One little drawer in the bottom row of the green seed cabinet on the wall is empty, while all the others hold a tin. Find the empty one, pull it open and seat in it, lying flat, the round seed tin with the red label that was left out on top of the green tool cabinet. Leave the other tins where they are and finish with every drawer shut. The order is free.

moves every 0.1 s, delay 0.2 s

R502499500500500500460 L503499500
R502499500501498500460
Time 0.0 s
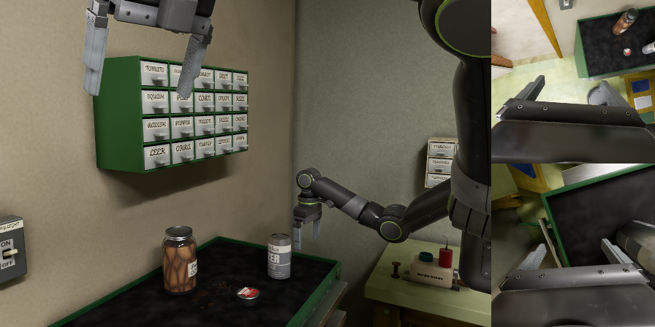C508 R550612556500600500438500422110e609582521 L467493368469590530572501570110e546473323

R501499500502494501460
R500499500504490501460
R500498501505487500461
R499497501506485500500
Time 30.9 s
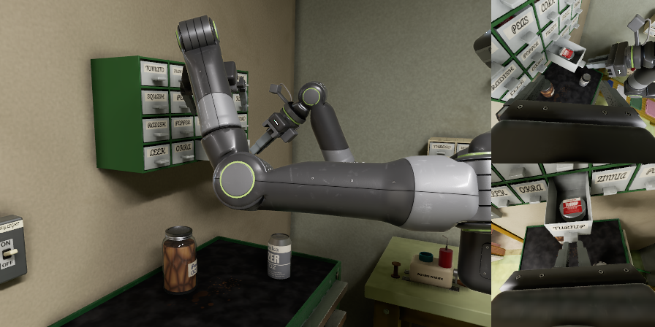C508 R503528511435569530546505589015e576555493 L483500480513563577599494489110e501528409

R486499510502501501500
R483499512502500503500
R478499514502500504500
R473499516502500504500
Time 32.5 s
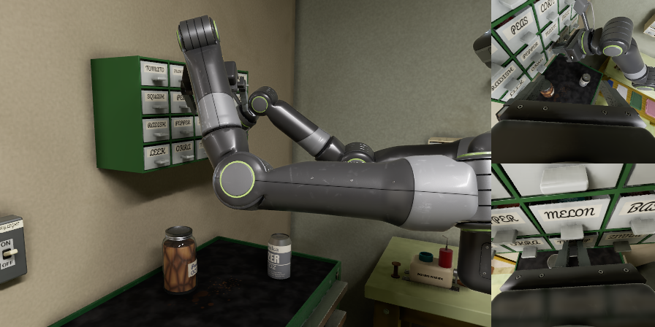C508 R472528528430559539549500587015e573534497 L484500480513563577599494488110e501528409

R500499502
hold
hold
R507500498
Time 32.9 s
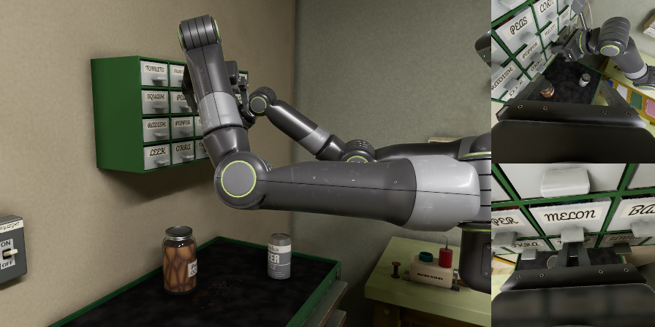C508 R471527528430559540549500587015e572532497 L484500480513563577599494488110e501528409

R514499494499499499540
R522500489498499497540
R530498485498500497540
R533499483498501497540
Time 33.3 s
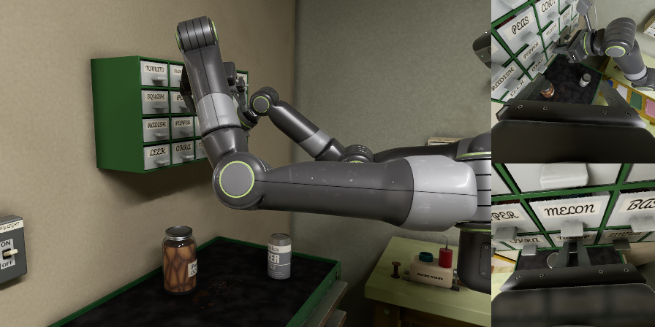C508 R474528527430560538548500588015e573535497 L483500480513563577599494488110e501528409

R531498484498500496540
R526499487499500496540
R519500491499500497540
R511501495499500498538
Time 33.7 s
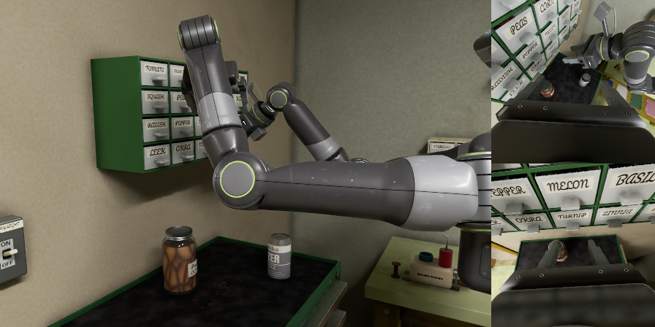C508 R486527520433565537548500588065e574544495 L484500480513563577599494488110e501528409

hold
hold
hold
hold
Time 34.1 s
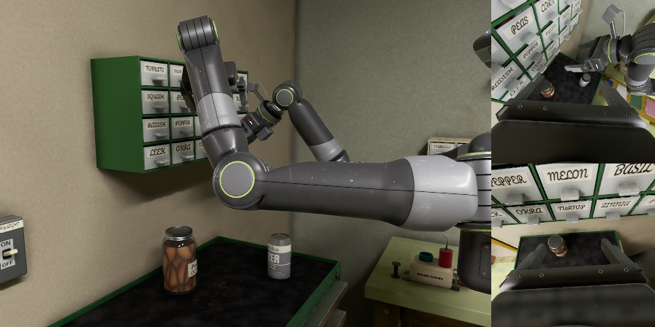C508 R489528518435566536548500588110e574546494 L483500480513563577599494488110e501528409

hold
hold
hold
hold
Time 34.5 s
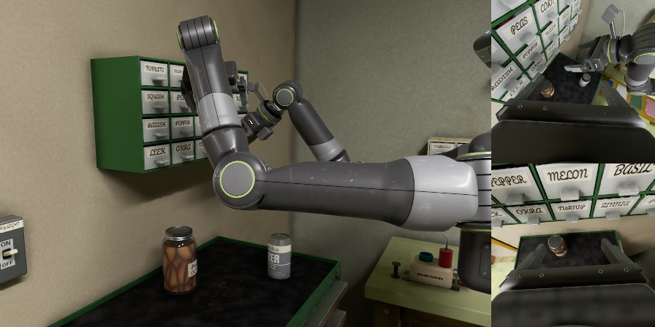C508 R490527518435567536548500588110e574546494 L484500480513563577599494488110e501528409

hold
hold
hold
hold
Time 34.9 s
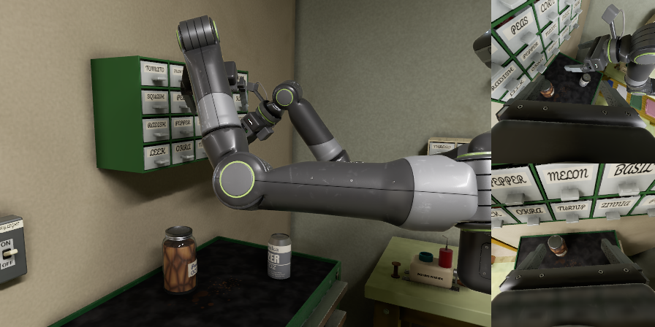C508 R489527518435567536548500588110e574546494 L484500480513563577599494488110e501528409

hold
hold
hold
hold
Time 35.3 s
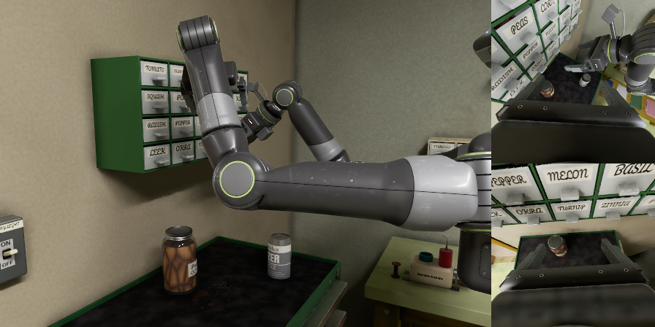C508 R489527518435567536548500588110e574546494 L484500480513563577599494488110e501528409

done
